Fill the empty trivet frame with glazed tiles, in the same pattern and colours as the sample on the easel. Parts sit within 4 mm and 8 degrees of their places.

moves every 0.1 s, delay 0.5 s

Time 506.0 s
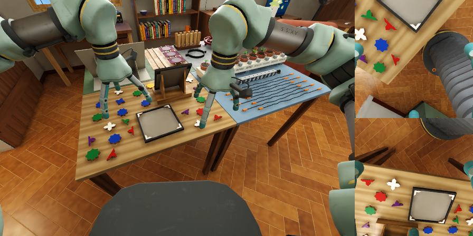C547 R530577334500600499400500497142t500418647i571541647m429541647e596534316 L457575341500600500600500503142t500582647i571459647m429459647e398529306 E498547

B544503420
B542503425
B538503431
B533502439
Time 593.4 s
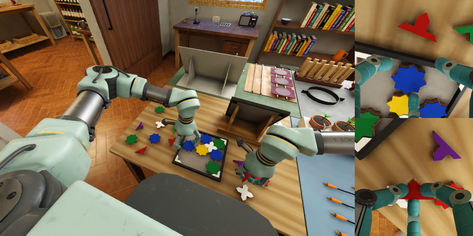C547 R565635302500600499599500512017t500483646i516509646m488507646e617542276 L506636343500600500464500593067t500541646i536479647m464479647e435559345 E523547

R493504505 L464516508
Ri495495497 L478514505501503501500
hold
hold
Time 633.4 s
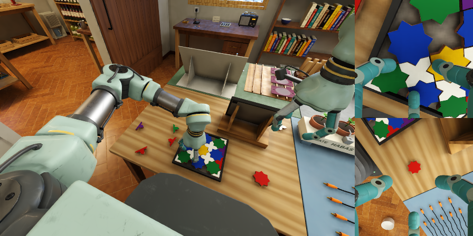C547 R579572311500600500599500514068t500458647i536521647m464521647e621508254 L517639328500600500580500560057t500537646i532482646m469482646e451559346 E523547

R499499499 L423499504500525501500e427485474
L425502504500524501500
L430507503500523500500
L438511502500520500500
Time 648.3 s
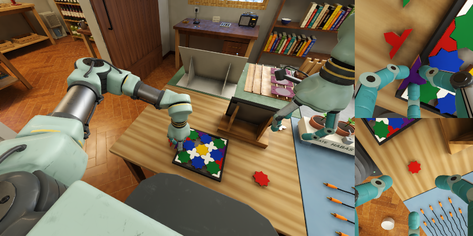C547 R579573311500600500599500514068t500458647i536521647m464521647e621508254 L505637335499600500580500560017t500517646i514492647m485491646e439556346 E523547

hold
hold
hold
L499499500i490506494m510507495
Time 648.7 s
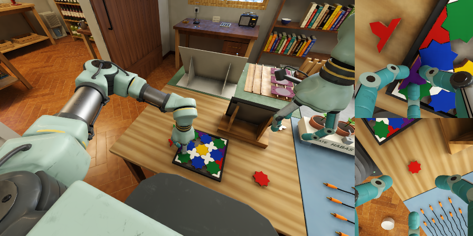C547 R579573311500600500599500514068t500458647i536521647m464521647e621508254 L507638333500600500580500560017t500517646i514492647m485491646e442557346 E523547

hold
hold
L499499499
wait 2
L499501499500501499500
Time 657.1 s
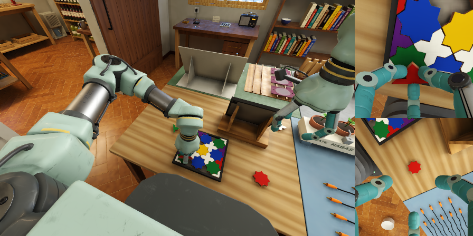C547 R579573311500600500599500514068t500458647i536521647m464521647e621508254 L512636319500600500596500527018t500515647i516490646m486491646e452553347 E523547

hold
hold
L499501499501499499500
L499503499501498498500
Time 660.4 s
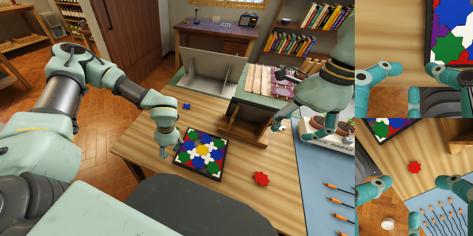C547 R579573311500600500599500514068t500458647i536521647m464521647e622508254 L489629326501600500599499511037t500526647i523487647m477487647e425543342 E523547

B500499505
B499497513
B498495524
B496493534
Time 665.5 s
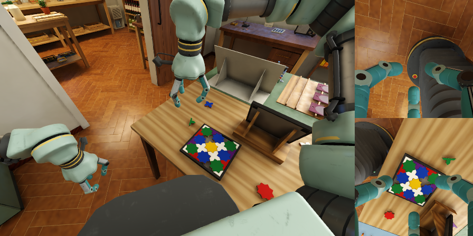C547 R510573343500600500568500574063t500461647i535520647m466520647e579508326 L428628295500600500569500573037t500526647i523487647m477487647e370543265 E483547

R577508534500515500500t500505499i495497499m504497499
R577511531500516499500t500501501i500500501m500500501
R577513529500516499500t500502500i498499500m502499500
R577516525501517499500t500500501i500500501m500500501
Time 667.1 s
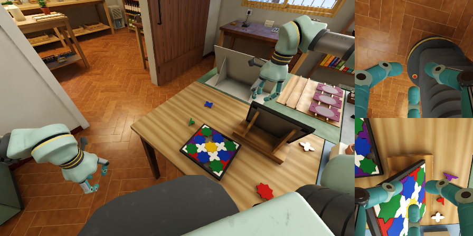C547 R598596370499600500598501517037t500473646i523513647m477513647e624536304 L428628295500600500569500573037t500526647i523487647m477487647e370543265 E483547

R559560478500511500500
R553561477501510500500
R546558479501508499500
R534547483501506499500
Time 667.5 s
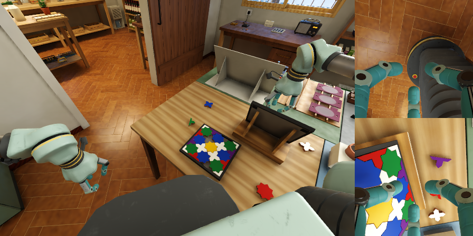C547 R619612367500600500600500501037t500473646i523513647m477513647e629544297 L428628295500600500569500573037t500526647i523487647m477487647e369543265 E483547

R523534488501504499500
R512519493
R505508496
hold
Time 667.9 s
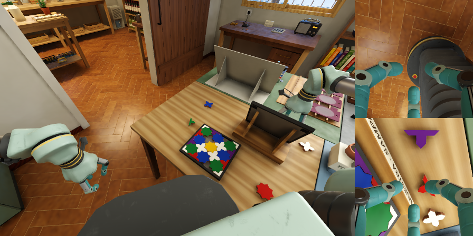C547 R637632360499600500599501489037t500473646i523513647m477513647e632551293 L428628295500600500569500573037t500526647i523487647m477487647e369543265 E483547

R499499498500500500500
R499498498
hold
R499501499t500504501i495497500m505497500
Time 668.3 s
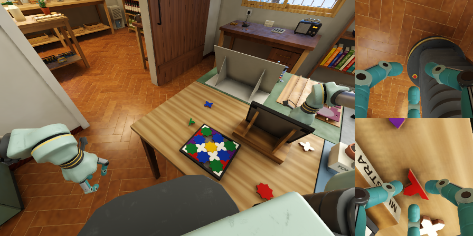C547 R644641357500600500599500485037t500473646i523513647m477513647e632553294 L428628295500600500569500573037t500526647i523487647m477487647e369543265 E483547

R499508500
R499511500t500505500i495497500m505497500
R499509499t500506500i495497500m505497500
Rt500506500i495497500m505497500
R499500499t500506500i495497500m505497500
Rt500501499i495497499m501499499
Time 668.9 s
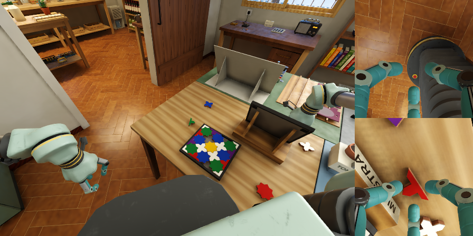C547 R644642357500600500599500485033t500475647i521512647m479512647e631554294 L428628295500600500569500573037t500526647i523487647m477487647e369543265 E483547

Rt500503498i497498498m504498498
Rt500506497i493496496m508495496
Rt500510496i490494494m512493494
Rt500508497i492496496m509494495
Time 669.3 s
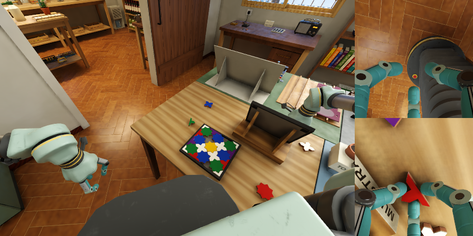C547 R643645357500600500599500485021t500481647i515509647m484509647e631554295 L428628295500600500569500573037t500526647i523487647m477487647e369543265 E483547

hold
hold
hold
hold
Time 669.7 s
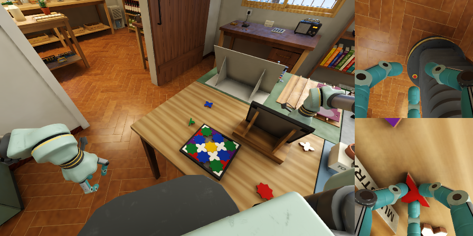C547 R643645358500600500599500485018t500482646i514508646m485509647e631554295 L428628295500600500569500573037t500526647i523487647m477487647e369543265 E483547

R499497499
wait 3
R497488501
R493479506
R483469517
R472466529
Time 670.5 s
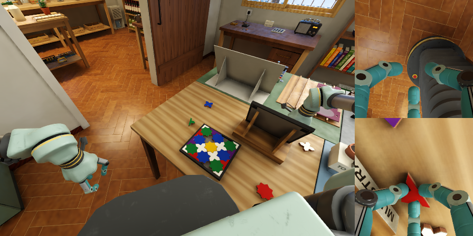C547 R643645358500600500599500485018t500483646i514508646m485509647e631554295 L428628295500600500569500573037t500526647i523487647m477487647e369543265 E483547

R459467541500499500500
R449471548
R441477550
R436482547500499500500
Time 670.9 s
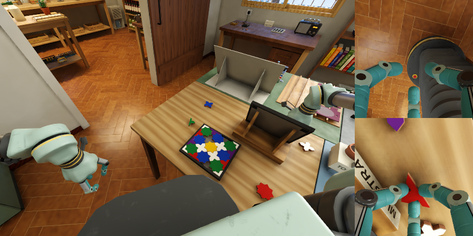C547 R642640360500600500599500485018t500483646i514508646m485509647e631553295 L428628295500600500569500573037t500526647i523487647m477487647e369543265 E483547

R431486541500498500500
R428488536500498500500
R424491528500498500500
R422493520
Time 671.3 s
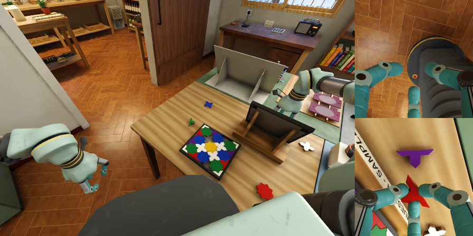C547 R628631374500600500599500486017t500483646i513508646m485509647e623550307 L428628295500600500569500573037t500526647i523487647m477487647e369543265 E483547

R419496508500498500500
R419499497i493495497m508493496
R421502484501498500500
R426505471
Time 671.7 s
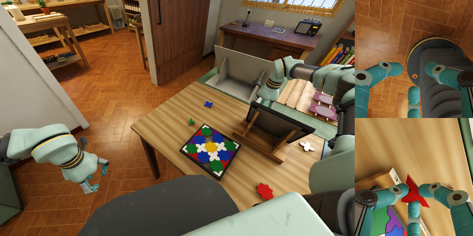C547 R605628387500600500599500488017t500483646i513508646m485509647e611548319 L428628295500600500569500573037t500526647i523487647m477487647e370543265 E483547

R434507457
R445510444500501501500
R462512433500503501500
R478514427500505501500t500508497i492495496m509493495
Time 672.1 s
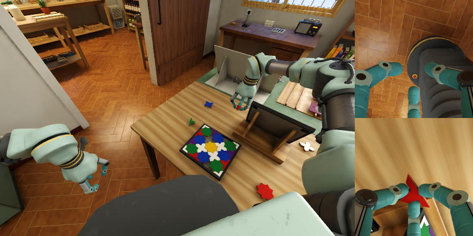C548 R580628389500600500599500490018t500483647i514508647m485508647e603547325 L428628295500600500569500573037t500526647i523487647m477487647e370543265 E483547

R496514428500506501500t500509496i491495495m511492494
R508514435499507501500i490494495
R513512451i491494495
R512510466499504500500
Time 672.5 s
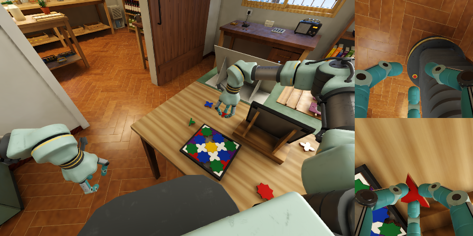C547 R561631373500600500599500490018t500482647i513508647m485508647e605547324 L428628295500600500569500573037t500526647i523487647m477487647e370543265 E483547

R508506481t500508497i493495496m509493495
Rt500507498i494496497m508493496
hold
Rt500507497
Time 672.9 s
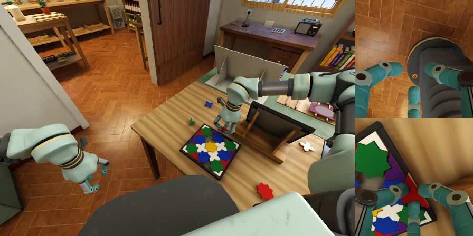C547 R561636353500600500599500483017t500483647i513508646m485508647e615549316 L428628295500600500569500573037t500526647i523487647m477487647e370543265 E483547

hold
hold
hold
hold
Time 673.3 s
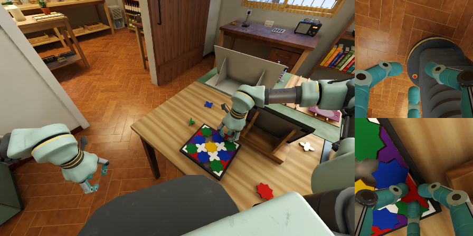C547 R563638348500600500598500481017t500482647i513508646m485508647e617550313 L428628295500600500569500573037t500526647i523487647m477487647e370543265 E483547

R500499499
hold
hold
R501502499500499501500
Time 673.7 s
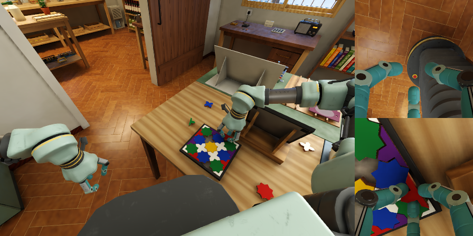C547 R563638348500600500598500481017t500482647i513508646m485508647e618550313 L428628295500600500569500573037t500526647i523487647m477487647e370543265 E483547

R501504499
R501505499499499502500
R500504499
R500503499
R500503499
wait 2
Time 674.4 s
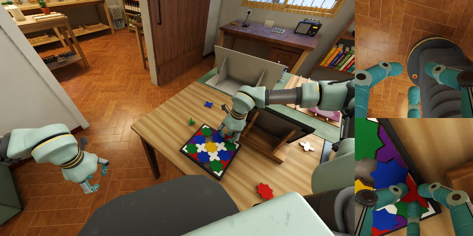C547 R563639348499600499598501482017t500482647i513508646m485508647e618551313 L428628295500600500569500573037t500526647i523487647m477487647e370543265 E483547

Rt499508496i495496497m509494495
hold
hold
Rt500504499i497498499m504497498
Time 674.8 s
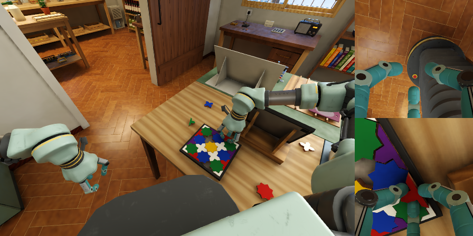C547 R563641348498600499598502482017t500482647i513508646m485508647e618552313 L428628295500600500569500573037t500526647i523487647m477487647e370543265 E483547

Rt500500501i499500500m499500500
Rt500498500i501501500m498500500
Rt500497500i502501500m497501500
Rt500496500i503502500m497501500
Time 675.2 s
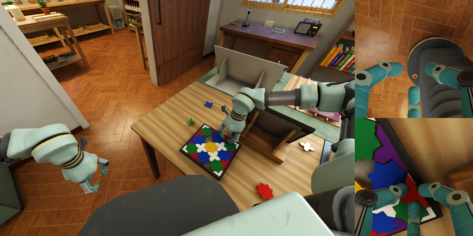C547 R563641348498600499598502482017t500483647i514508646m485508647e618552313 L428628295500600500569500573037t500526647i523487647m477487647e370543265 E483547

R500497499t500493500i508504500m493504500
R499491499t500486500i514508500m487508500
R498482500t500480499i519511500m482511500
R496466502t500485500
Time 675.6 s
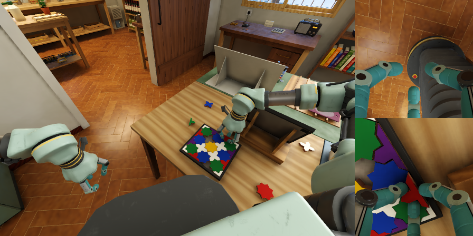C547 R563641348498600499598502482021t500480647i515509647m483509647e618552313 L428628295500600500569500573037t500526647i523487647m477487647e370543265 E483547

R493449505t500491499
R493431507
R493419509500500499500e498467499
R499415511500501499500e497463498
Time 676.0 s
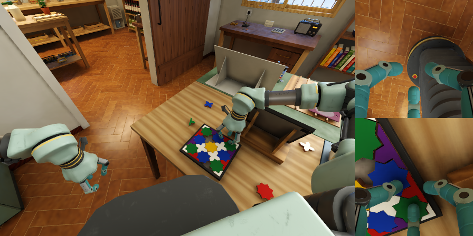C547 R563639348498600499598502482048t500467647i527515647m472516647e618551313 L428628295500600500569500573037t500526647i523487647m477487647e370543265 E483547

R505416512
R515421513
R526427514
R542439513
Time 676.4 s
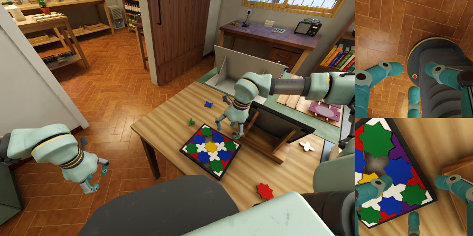C547 R562620351498600499598502482068t500458646i536521647m463521647e619544312 L428628295500600500569500573037t500526647i523487647m477487647e370543265 E483547

R555452511500500499500
R567471507
R574488503
R577505498
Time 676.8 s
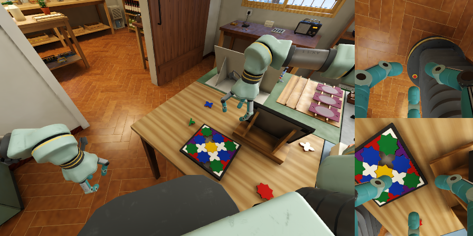C547 R565595355498600499598501482068t500458646i536521647m463521647e619534309 L428628295500600500569500573037t500526647i523487647m477487647e370543265 E483547

R576517495500501499500
R574527491
R571533489
R568538486
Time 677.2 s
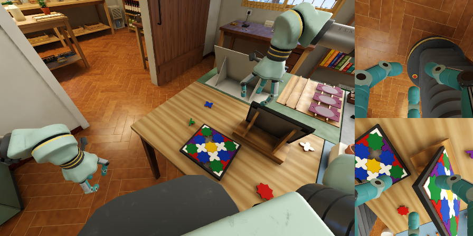C547 R584583358498600499598501482068t500458646i536521647m463521647e625533301 L428628295500600500569500573037t500526647i523487647m477487647e370543265 E483547

R565541484500501499500
R563544482
R561546481501502499500
R559548480
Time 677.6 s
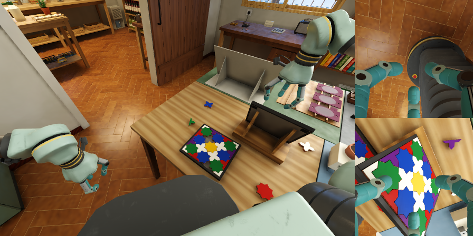C547 R608590357498600499598501481068t500458646i536521647m463521647e633542291 L428628295500600500569500573037t500526647i523487647m477487647e369543265 E483547

R558550479
R556555478500501499500e505512484
R554559477500501499500e504504490
R549560478500502498500e502497497
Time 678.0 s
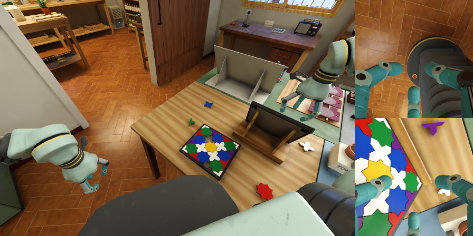C547 R629605352498600499598501480068t500458646i536521647m463521647e637552282 L428628295500600500569500573037t500526647i523487647m477487647e369543265 E483547

R543557480e499495505
R533546485m501500500e498495510
R523535489501501499500
R512520494
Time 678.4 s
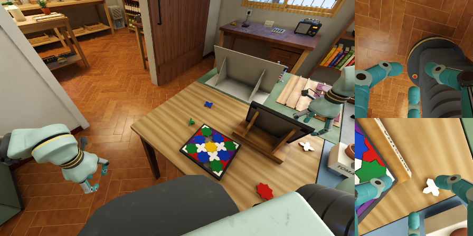C547 R647622345499600499598501478068t500458646i536521647m463521647e639557276 L428628295500600500569500573037t500526647i523487647m477487647e369543265 E483547

hold
R501501498
hold
hold
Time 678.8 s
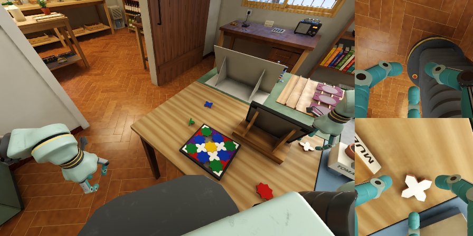C547 R660639340500600499597500477068t500458646i536521647m463521647e638555278 L427628295500600500569500573037t500526647i523487647m477487647e369543265 E483547

hold
hold
hold
R498498499
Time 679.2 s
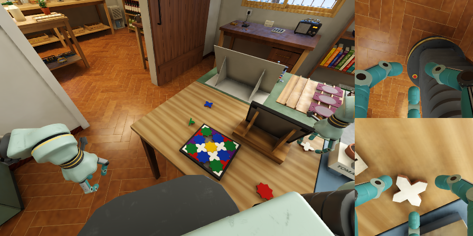C547 R661642340500600500597500477068t500458646i536521647m464521647e638555279 L427628295500600500569500573037t500526647i523487647m477487647e369543265 E483547

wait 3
R498503498t500504500i496498499m504497499
R497508498t500505500i495497499m505497499
R497509498500499500500i495497500m505497500
Rt500505500i496498500m504498500
Rt500505500i496498500m504498500
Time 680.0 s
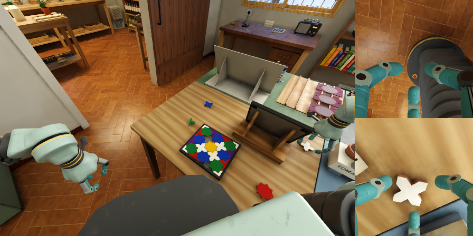C547 R661642340500600500597500477068t500458646i536521647m464521647e638555278 L428628295500600500569500573037t500526647i523487647m477487647e369543265 E483547

Ri496498500m504497500
Rt500504500i496498500m504497500
Rt500502500i498499500m502499500
Rt500505499i494496498m507496498
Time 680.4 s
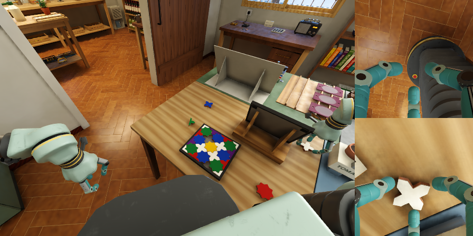C547 R660645339500600499597500477057t500463646i531518646m469518647e638555280 L428628295500600500569500573037t500526647i523487647m477487647e369543265 E483547

Rt500508497i489494496m511494496
Rt500509497i489493496m512493496
Rm511494496
R497493500
R495483502
R487472509
R476462519
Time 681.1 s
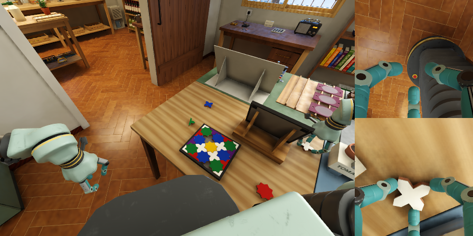C547 R660645339500600500597500477051t500467646i529517646m471517646e638555280 L428628295500600500569500573037t500526647i523487647m477487647e369543265 E483547

R463457530
R451456540
R444459545
R439464548500499500500
